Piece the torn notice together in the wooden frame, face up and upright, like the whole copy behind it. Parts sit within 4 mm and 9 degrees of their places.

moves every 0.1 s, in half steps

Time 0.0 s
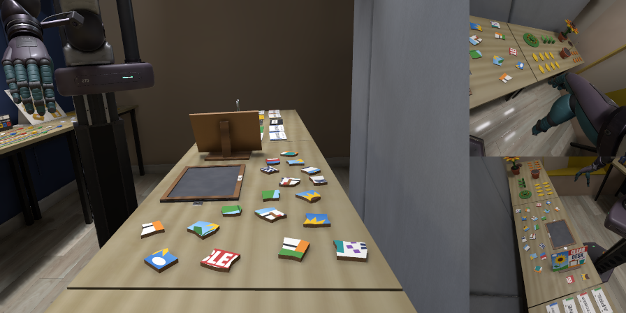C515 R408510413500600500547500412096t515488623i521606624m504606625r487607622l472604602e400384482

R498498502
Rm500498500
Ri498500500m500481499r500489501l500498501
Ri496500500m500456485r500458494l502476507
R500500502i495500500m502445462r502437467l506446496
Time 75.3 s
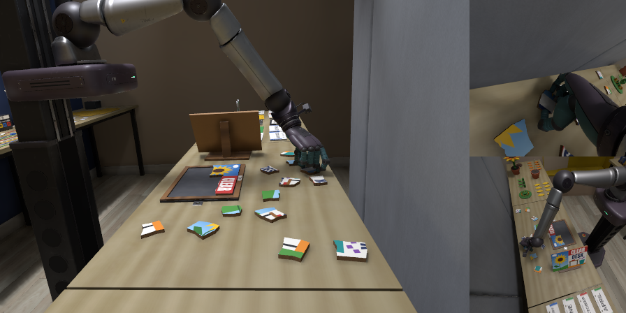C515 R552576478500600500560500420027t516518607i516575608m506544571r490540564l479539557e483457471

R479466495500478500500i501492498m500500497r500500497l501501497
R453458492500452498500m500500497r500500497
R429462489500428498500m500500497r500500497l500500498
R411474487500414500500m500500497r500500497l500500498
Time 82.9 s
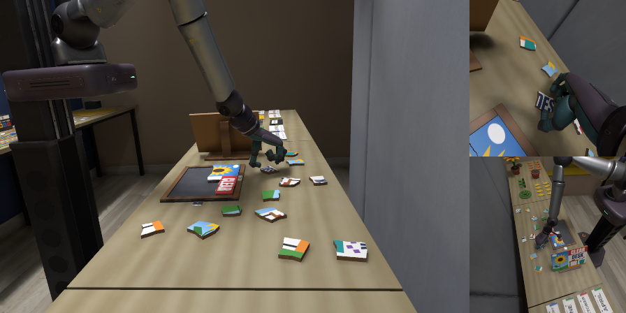C515 R521574485500600500595500533029t516517607i516577608m506543574r490540566l479539560e470445440

R497516495
R497514497t501506499i501495500
R498512500
R498506500500500498500i501495500
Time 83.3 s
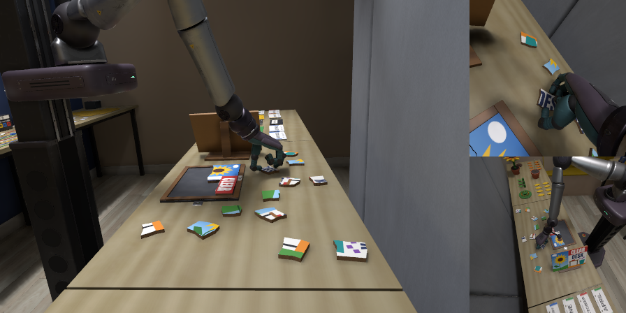C515 R521577485500600500595500532022t517522606i517573608m506543574r490540566l479539560e470447439

Rt500502500i500495500
Ri500495500
R498500502t500501500i500495500
Rt500498500i500499499
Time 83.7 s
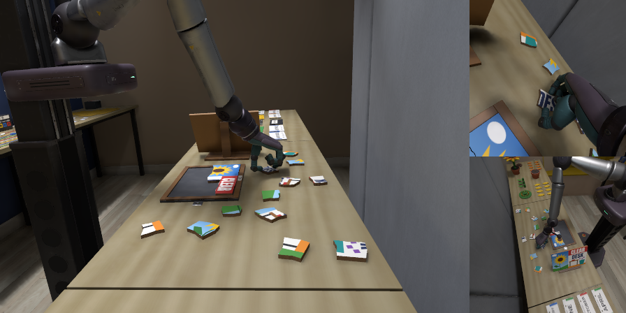C515 R521577485501600500595499532020t517522607i517569608m506543574r490540566l479539560e470448438

Rt500502499i501497498m500500498r500500498l500500498
Rt500505498i501495497m500500497r500500497
R497492497m500500497l501500497
R493478496500502500500t500507498i501492498m500500497r500500497e492484492
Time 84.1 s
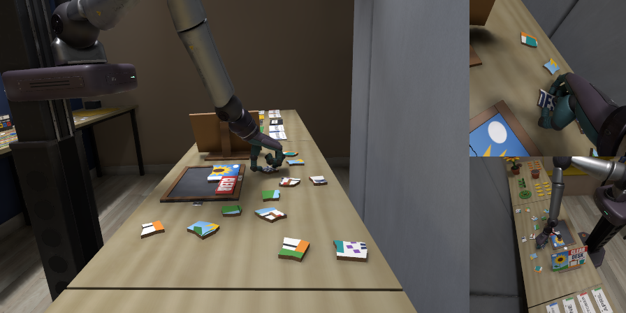C515 R521576485500600500595500532019t517522606i517570607m506543571r490540563l479539557e470448438

R471466481500510500500m500500497r500500497l501501498e481468484
R439458460500522500500m500500497l501500498e466458468
R401464436500536500500m500500497r500500497l500500498
R374474419500546500500
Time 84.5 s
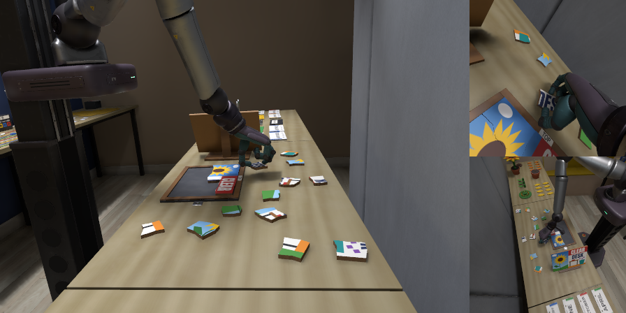C515 R510570477501600500598499519019t517522607i517570608m506544567r490540560l479540555e464442433

R360486410502550500500m500500497r500501497l500500498
R358494410502552500500e422506417
R372502419500546500500m500500497r500501498l500501498e426516425
R394510434500540502500e439522440
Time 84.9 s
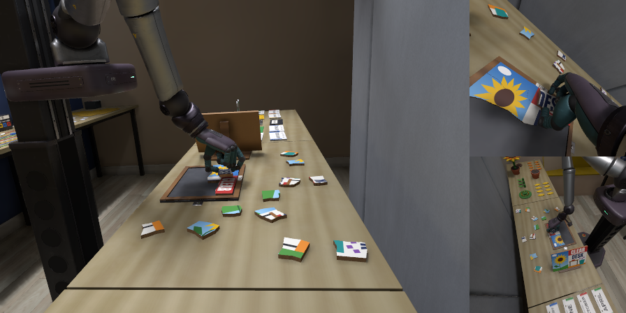C515 R490569464501600501600499493019t517522607i517570608m506544565r490541558l479540553e452442419

R424512453500528502500
R453512471500518502500m500501499r500501499l500501499
R476508487
hold
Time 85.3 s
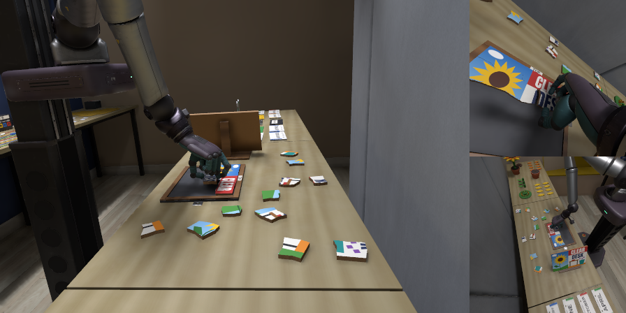C515 R479571457500600501598500479020t517522607i517570608m506544563r490542557l478542551e446445414

R496502499r499501499
hold
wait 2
R498508500
R498516500500502500500
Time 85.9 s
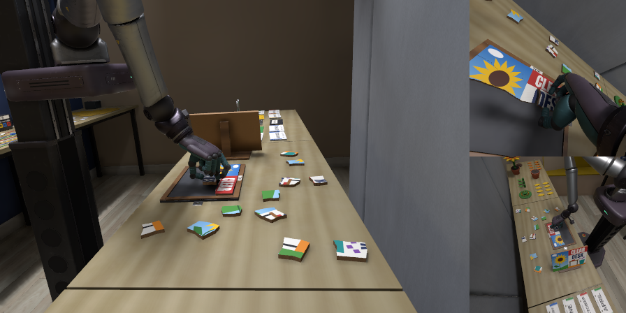C515 R479572457500600501598500479020t517522607i517570608m506545563r490543556l478542551e446446414

R503516503
R507508506
R509502506
Rt500505498i501494498
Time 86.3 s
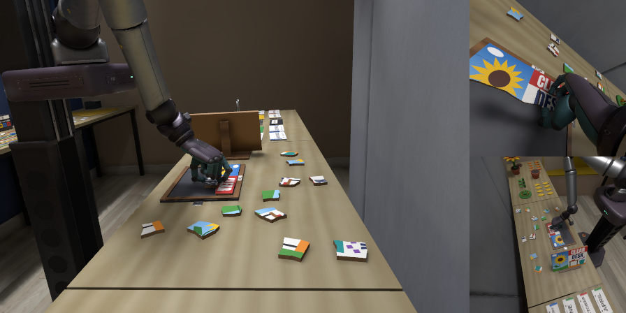C515 R480574458500600501598500478020t517522607i517570608m506545563r490543556l478542551e447448414

R500502502t500502499i500498499
Rt500499500i500501500
Rt500496500i500503500
hold
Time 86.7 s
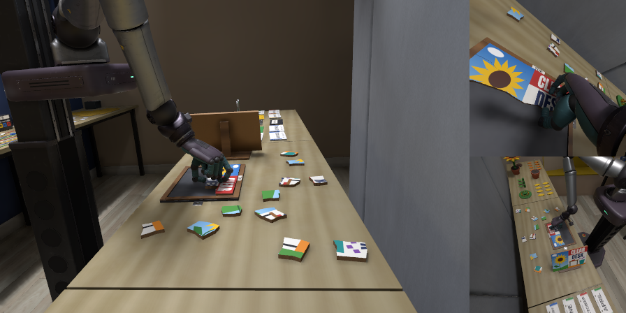C515 R480574458500600501598500478021t517521607i517571608m506545563r490543556l478542551e448448414

Rt500499500i500503500m500499504r500498502l500499502
hold
Rr500500502
Rr500500501l501500501
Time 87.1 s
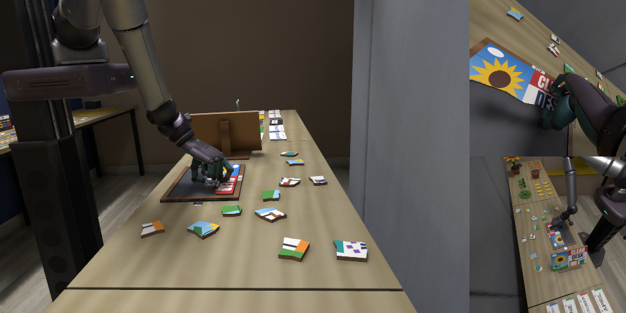C515 R480574458500600501598500478023t517520607i517573608m506544567r490541559l478541554e447448414

hold
Rr500500501
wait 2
R504484501498502498500
R512472501498506498500t499495501i499506500m500500501r500500501l500499501
R545468500500520500500t498491506i498510507m500500504r500500502l500500502e518472522
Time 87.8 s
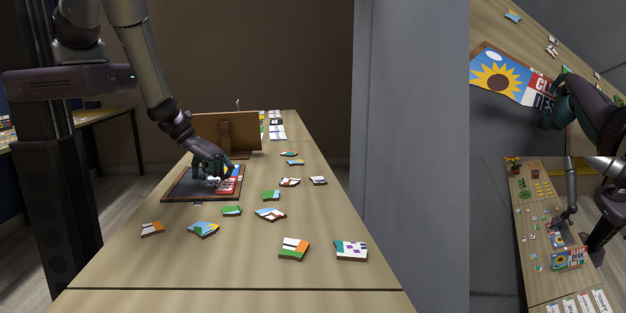C515 R482572458501600500597499476028t516518607i516577608m506544567r490541560l478540554e448447415

R582474498500536500500m500500505r500500503l500500503
R621484498500552500500m500500505r500500503
R642490498500562500500t500498502m500500504r500500503e578496574
R654494499500566500500l500500502e577508578
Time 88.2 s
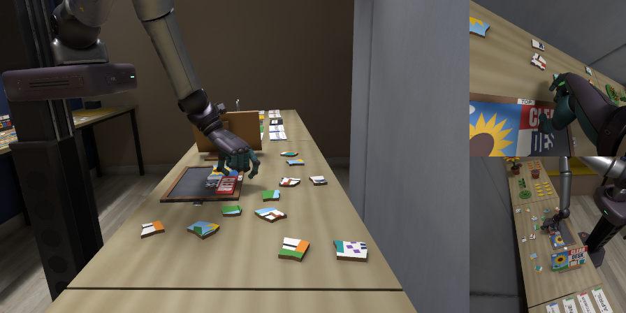C515 R502569457500600500586500448038t515511613i515584615m506543573r490541563l478540557e457443423

R656496499500568500500t500499501r500500502e573522577
R656496499500568500500e567534576
R654496499500568500500l501499501e563548575
R650498498500568500500r500499501e559568574
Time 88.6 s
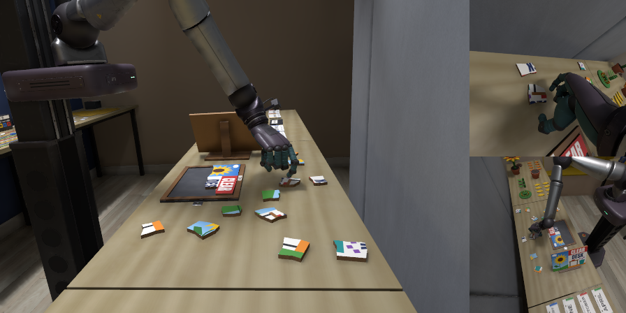C515 R529569457500600500559500419038t515510614i515584615m506543574r490541565l478540559e468448436

R642498496500564500500
R621506498500554500500
R595514498500542500500
R560516497498528498500
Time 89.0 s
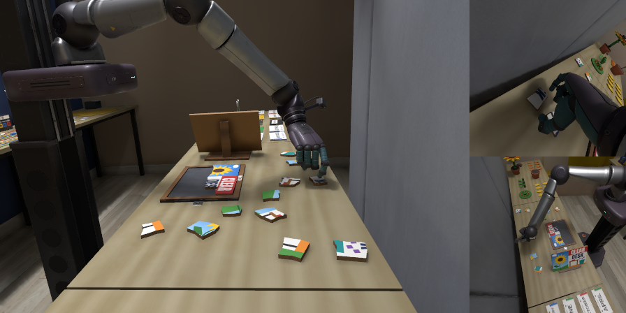C515 R550571457499600500531501405038t515510614i515584615m506543574r490540566l478539559e477461449

R533512497498516498500
hold
hold
hold
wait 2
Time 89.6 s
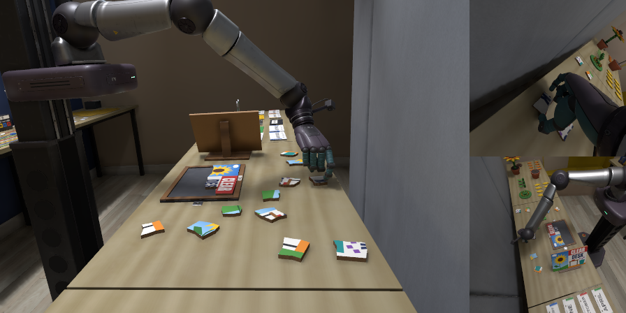C515 R553572456500600500527500404038t515510614i515584615m506543574r490540566l478539559e478466453

R498504500500502500500
R498512500
R498520500
R498522500t501504496i501495493
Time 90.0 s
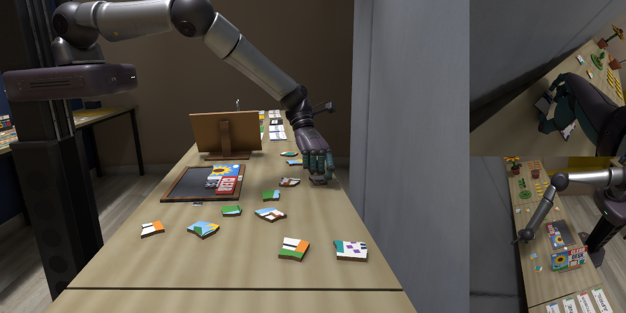C515 R553574456500600500526500403038t515510614i515583615m506543574r490540566l478539559e479468454

R498520498t501505493
R498514500t501505494i501496494
Rt500504496i500496498
Rt500505498i500496499
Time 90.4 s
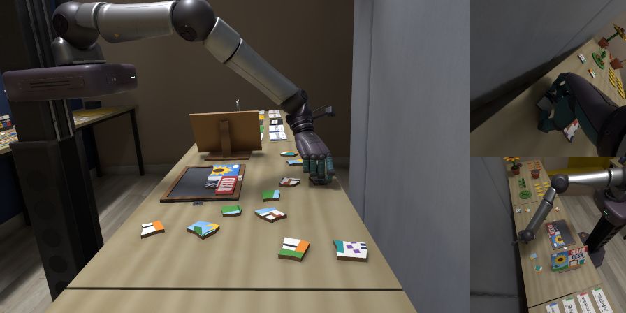C515 R553577456500600500526500403028t516517607i516577608m506543574r490540566l478539559e479470454

Rt501505499i501495500
Rt500501500i500498500
Rt500504499i501495498m500500498r500500498l500500499
Rm500500497r500500497l501500497
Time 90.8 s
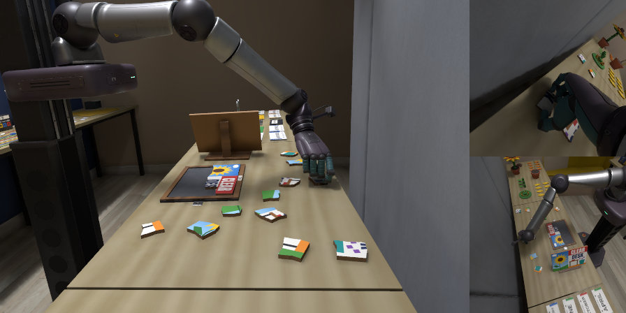C515 R553577456500600500526500403028t516517607i516577608m506543574r490540565l478539559e479470454

R496492499t500506498i501494498m500500497
R494480499502496500500i501493498m500500497r500500497l501501498
R482466496500480500500t500506498i501492498m500500497r500500497l500500498
R463458492500456500500
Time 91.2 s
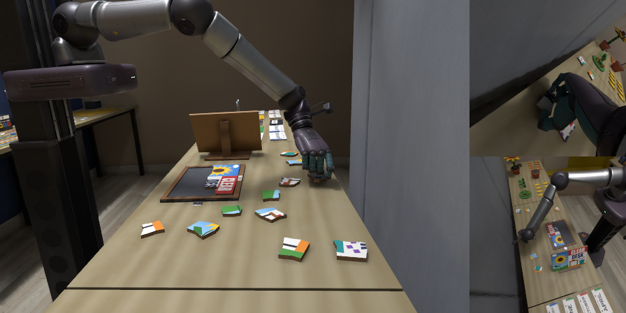C515 R551573456500600500532500405027t516518607i516577608m506544569r490540561l479540555e478467452

R437462488500430500500t500507498i501491498m500500497r500500497l500500498
R419472484500410500500e446408408
R407486484500400500500m500500497r500501497l501501498e435418406
R403494487502394500500e428438407
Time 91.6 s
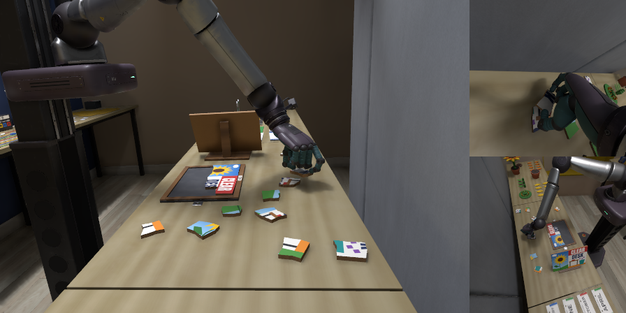C515 R539569454501600499575499434027t517518607i516577608m506544566r490540558l479540553e470452438

R402500489502392500500m500500497l500501498e420452407
R402500489502392502500e411472403
R402500489502392500500m500501498r500501499
R403500487502392500500
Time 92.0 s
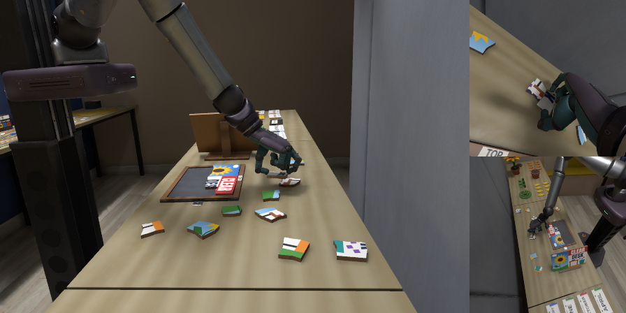C515 R522569452500600500600500491028t517518607i516577608m506544563r490541557l478541552e456445422

R405498485500392500500
R405500485500392500500r499501499l500501499
R407500486500392500500
R407500484502392500500
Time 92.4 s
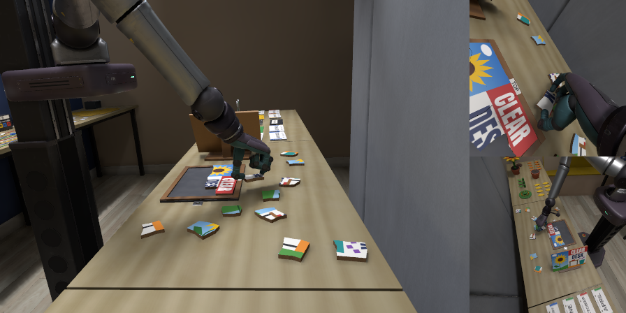C515 R506569450500600500585500553028t517518607i516577608m506545563r490542556l478542551e439447409

R408500482502392498500e431528460
R408500482500392498500e449524472
R409500484500392498500e474518486
R413500485500396500500e489512494
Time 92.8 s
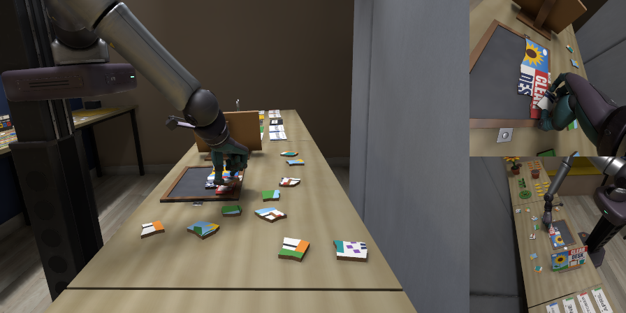C515 R490569447501600500537500593028t517518607i516577608m506545563r490542556l478542551e428450403

R423502485500406500500
R437506488502422502500
R457510493502444500500
R476512497500466500500
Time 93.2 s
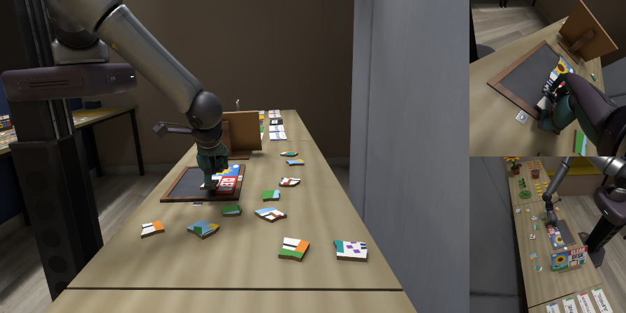C515 R480570445500600500497500600028t517518607i516577608m506545563r490542556l478542551e429452403

R488510499500484500500
R496504501
hold
hold
hold
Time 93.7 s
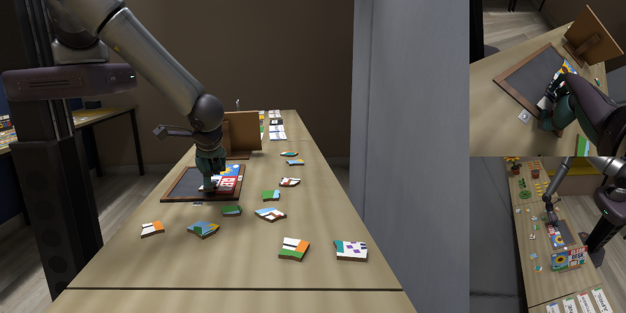C515 R478571445500600501490500599028t517518607i516577608m506545563r490542556l478542551e430453403

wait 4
R500498502
hold
hold
R498508502499502504500
R498516502498506508500
R501518504
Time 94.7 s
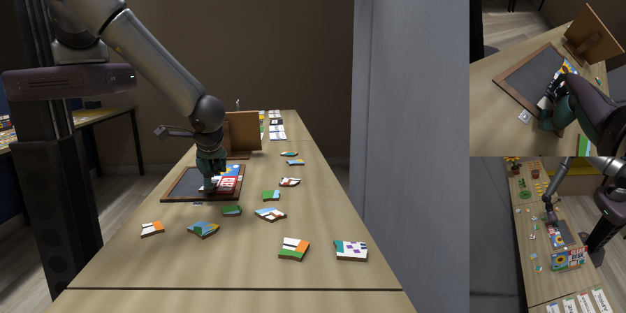C515 R478572445498600500491500600028t517518607i516577608m506545563r490542556l478542551e431454404

R507510506
R507504508
R505502505t499505499i501493498r500501500
Rt499502500i500497500r500501500
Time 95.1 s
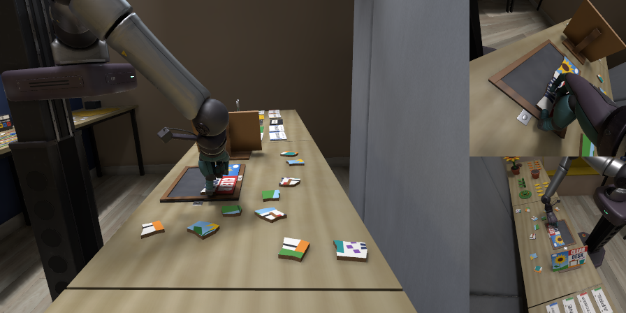C515 R479574446496600500492500600028t517518607i516577608m506545563r490542556l478542551e433455404

Rt500499500i500501500r500499500
Rt500498500i499503501r500499500
hold
Rt500498501i500501500m500499504r500499502l500499501
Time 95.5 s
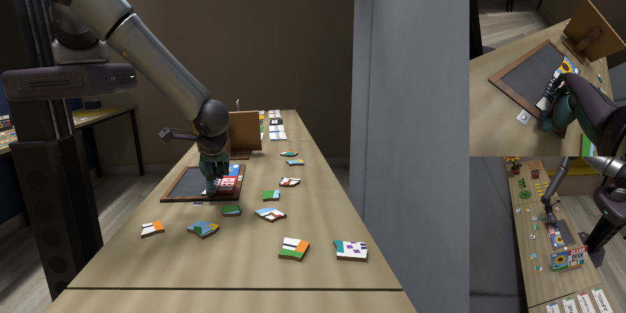C515 R480574446497600500492500600031t516516607i516579609m506545563r490542556l478542551e433455404

Rm500499506r500498503l501497503
hold
Rm500500505r500500505l501499505
Rm500500505r500500504
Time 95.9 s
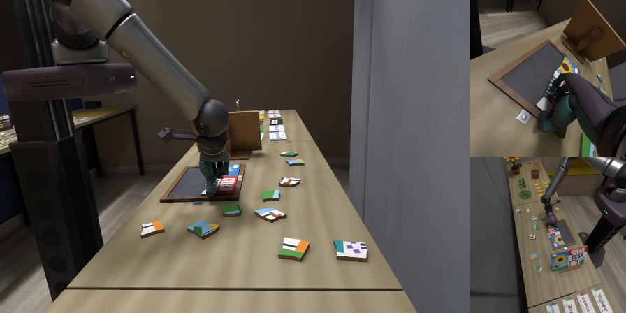C515 R480574446497600500492500600031t516515608i516579608m506543569r490540560l478539554e433455404

Rr500499503l501499503
Rm500500503r500500502l501499502
Rr500500502l500500502
R498492500r500500502
R499480496500504500500r500500502
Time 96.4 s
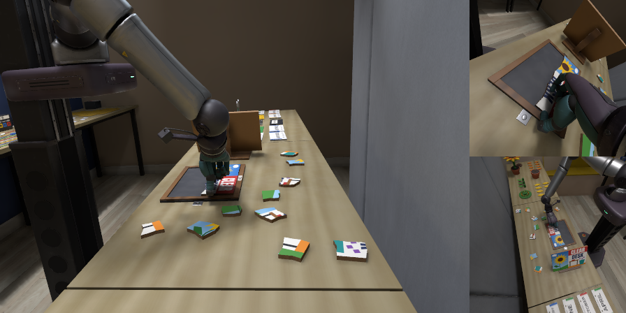C515 R480574446497600500492500600031t516515608i516579608m506543574r490540564l478539558e433455404

R498470471500516500500t499497503i499502504l500500501
R498470434498536500500
R499478393498556498500t499498502
R499488365499572496500
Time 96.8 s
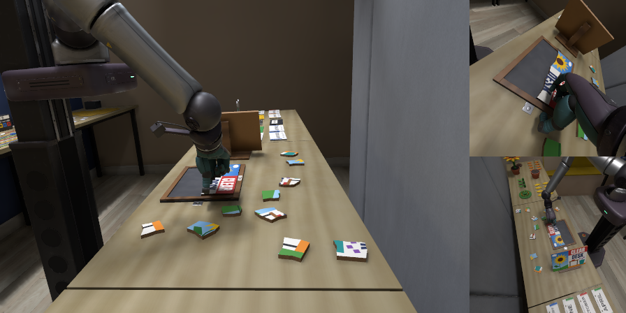C515 R480569436497600500510501600035t515512611i515581612m506543574r490540566l478539559e425451402

R498496350499580496500
R498500348499582496500
R499506363499576496500
R500514385498564498500
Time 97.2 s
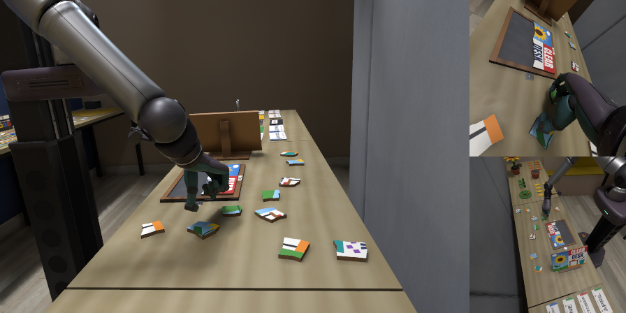C515 R480569411499600501554500584035t515513611i515581612m506543574r490540566l478539559e410453398

R499520418498546498500
R499518451498526500500
R497510477498512500500
R499504494498504500500
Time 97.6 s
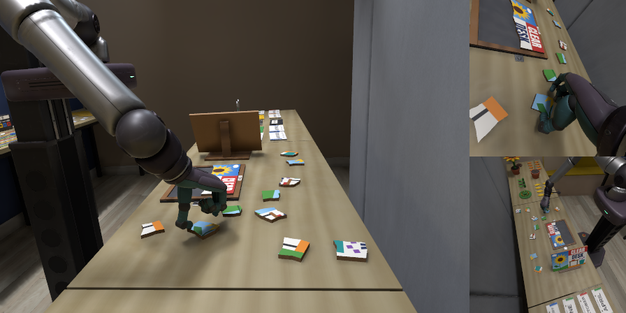C515 R480572400500600500570500571035t515513611i515581612m506543574r490540566l478539559e406457397

hold
R500500502
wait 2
R499504504
R499510504500502500500
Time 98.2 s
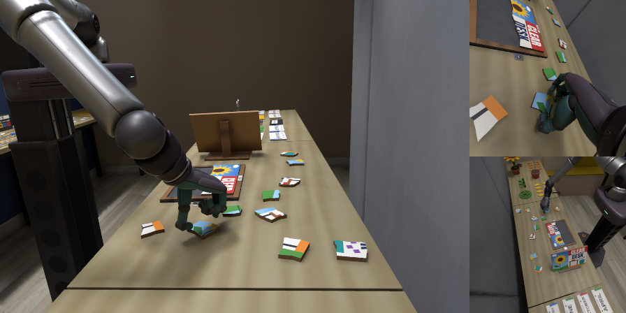C515 R480573399500600500570500571035t515513611i515581612m506543574r490540566l478539559e406457397

R499516504
R498518502t501505496i501496496
R498514502
R498510502i501496496
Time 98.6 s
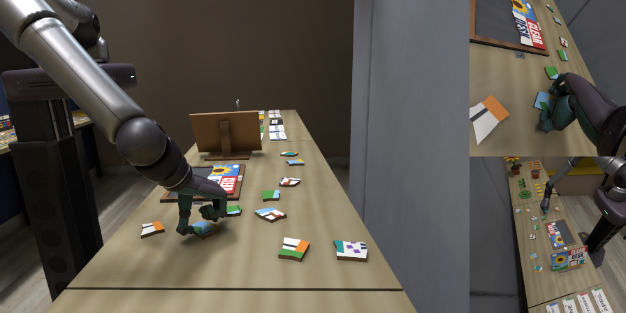C515 R480576400500600500571500570029t516517608i516577609m506543574r490540566l478539559e407460397

Rt500503499i500497499
Rt501505499i501495499
Ri501495500
Ri501495500
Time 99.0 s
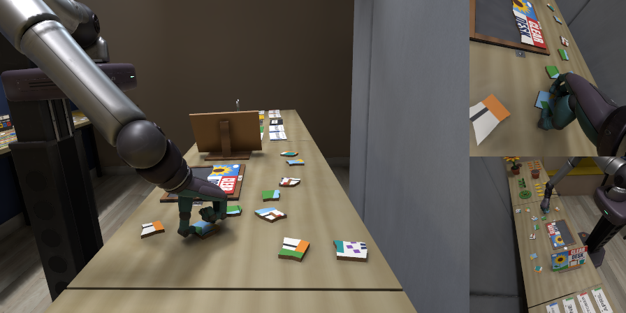C515 R480577400500600500571500570024t517520607i517574608m506543574r490540566l478539559e407460397

Rt499500499i500498499
Rt499503499i500495498m500500498r500501498l501500498
Rt500506498i501493497m500500497r500500497e492510498
Rt500507499m500500497r500500497l501501497
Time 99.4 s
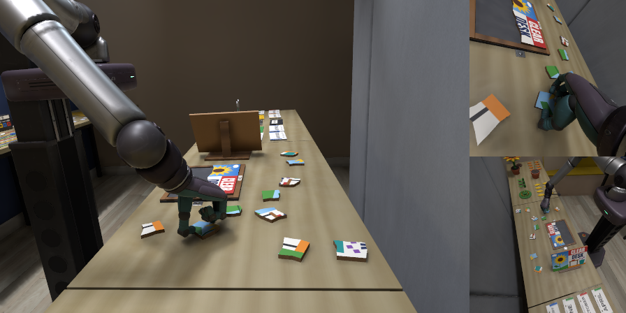C515 R480577400500600500571500570024t516519607i517573608m506543572r490540564l479539558e406460397

Rm500500497r500500497e478518497
R500494502t500507498m500500497r500500497l501501498
R499482506500502498500m500500497r500500497l500500498e476498499
R498470526500508500500e480476500
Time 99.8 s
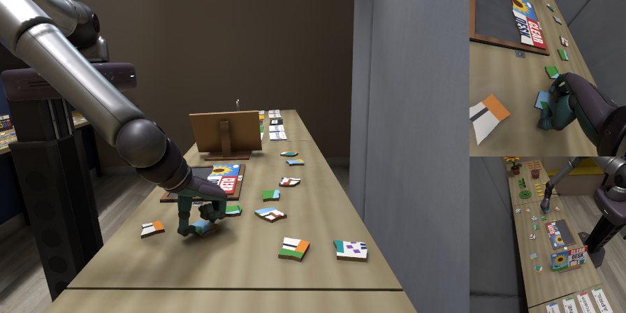C515 R480576400500600500571500570024t516519607i517573608m506543569r490540561l479540555e403462396

R494460564500518500500m500500497r500501497l500500498e477452501
R491460607500530500500
R487470643500542500500m500500497r500501498l500501498
R487482665500548500500
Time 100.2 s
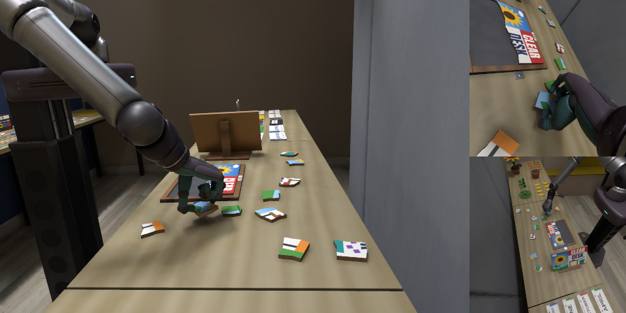C515 R479570414500600500581500559024t516520607i517573608m506543565r490541558l479540553e400453397

R487492673500552498500m500501498r500501498l500501498
R486496675500552498500
R484498675500552498500e578508509
R485498673500552500500m500501499r499502499e595542513
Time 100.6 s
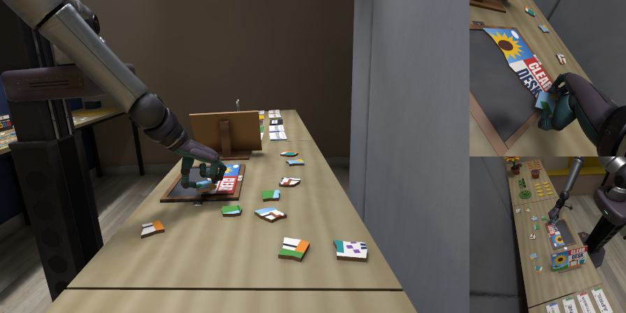C515 R477569444501600501595499532024t516520607i517573608m506544564r490542556l478541551e409448399

R485500673500554500500e605580515
R483500670498552502500e610616520
R485500664498550500500e613650537
R486502650498546500500e609662554
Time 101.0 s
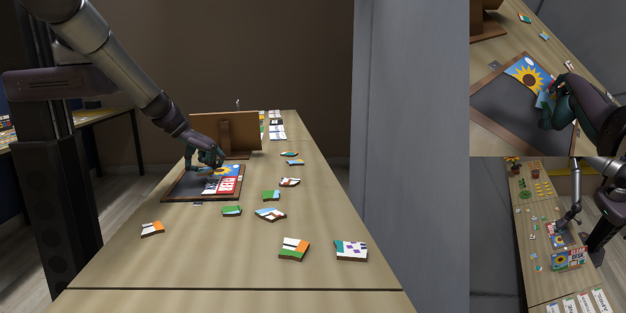C515 R475569473500600501600500501025t516520607i517573608m506545563r490543556l478541551e427465402

R487506626498540500500e594654566
R490510594498530502500e568624562
R492512558498520500500e542582544
R496510530e521546527
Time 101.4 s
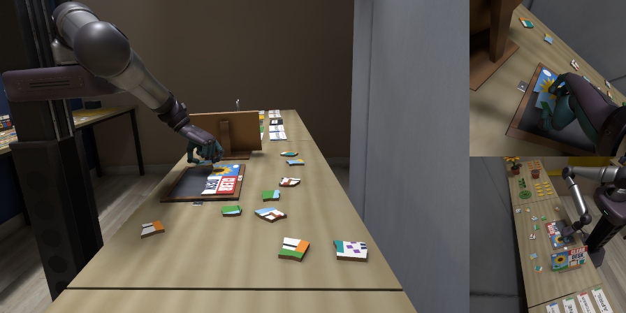C515 R473571492500600500598500482025t516520607i517573608m506545563r490543556l478541551e441487412

hold
hold
R498500500500500500500
hold
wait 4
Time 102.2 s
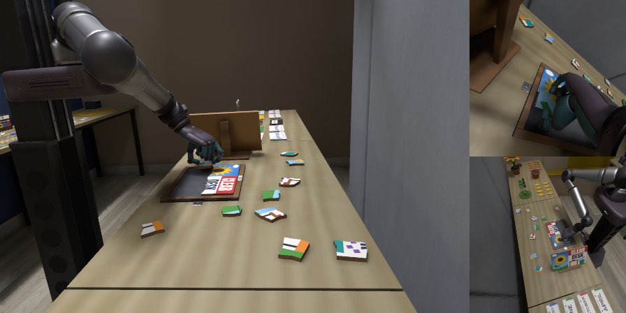C515 R473571493500600500598500480025t516520607i517573608m506545563r490543556l478541551e442490413

hold
R498508498
R499514496
R500516498500502502500
R503510503
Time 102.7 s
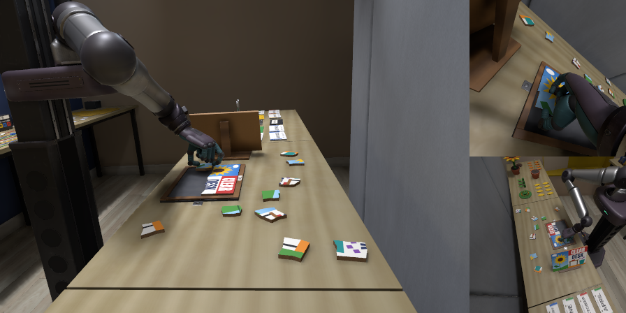C515 R473573493500600500598500480025t516520607i517573608m506545563r490543556l478541551e441490413

hold
R503502503t501506498i501495498
Rt500502500i500498500
Rt500499500i500501500
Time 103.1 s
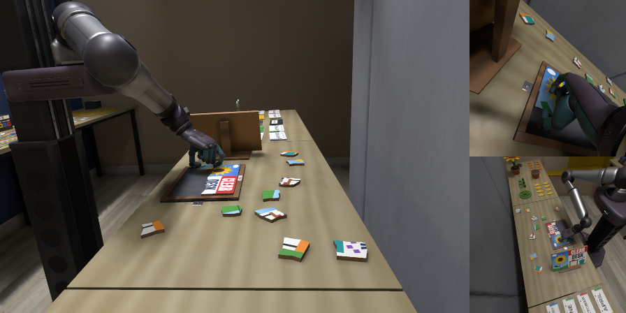C515 R474574493499600500598500479025t517520607i517573608m506545563r490543556l478541551e442491414

R498498500t498497500i500503500
Rt498497500
Rt500498500m500499504r500498504l500500502
Ri499501500m500498507l500499503
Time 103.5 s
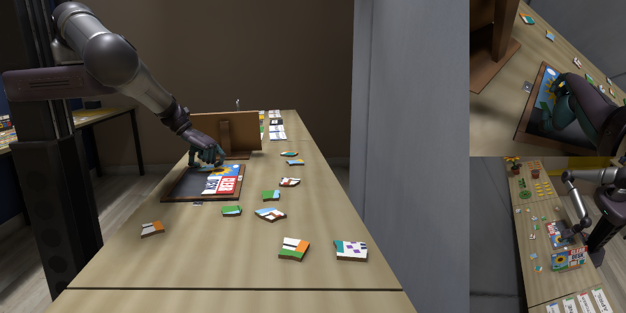C515 R474574493500600500598500479029t515517607i517576608m506545564r490543556l478541551e442491414

Rm500498507r500498507l501498506
Rm500500506r500500504
Rm500500505r500500504l500500503
Rl500500502
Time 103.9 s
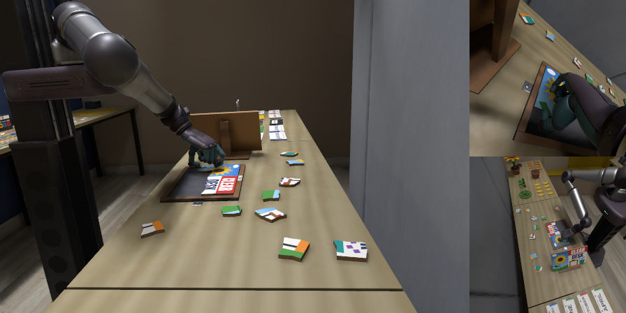C515 R474574493500600500598500479028t516517607i516576608m506543572r490541563l478539557e442491414

Rm500500502r500500502
Rr500500502
R500492500l501500501
R504480501500498498500r500499501
R528470504502496498500t499495506i499507507r500499501e503480495
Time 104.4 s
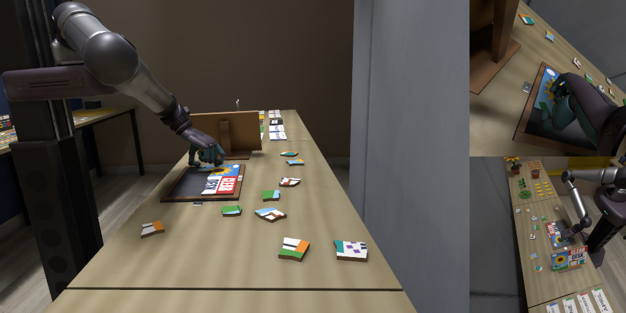C515 R474573493500600500598500479028t516517607i516576608m506543574r490541566l479539559e442490414

R562472505504492499500e511468496
R601480508506490499500e520466502
R631488510509486498500t500498502i500501501e531460509
R647494512511484498500e537462516
